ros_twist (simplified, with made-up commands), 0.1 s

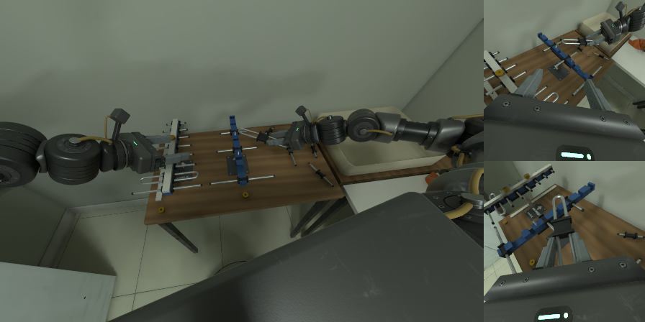R 521 -304 203, 60 60 -53, 71 -71 0, 32. L 489 36 320, 36 -77 -53, -90 -43 0, 80. Base. Head -21 53. Camera 120 -26 683, 57 -21 -80, -35 -94 0

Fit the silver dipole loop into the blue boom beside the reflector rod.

right_twist: {linear: {x: -0.095, y: 0.160, z: 0.017}, angular: {x: -0.01, y: 0.00, z: 0.74}}
right_gripper: {position: 0.023}
left_twist: {linear: {x: 0.000, y: 0.000, z: 0.000}, angular: {x: 0.00, y: 0.00, z: 0.00}}
left_gripper: {position: 0.080}
cmd_vel: {linear: {x: 0.000, y: 0.000}, angular: {z: 0.00}}
head: {pan: 0.00, tilt: 0.00}
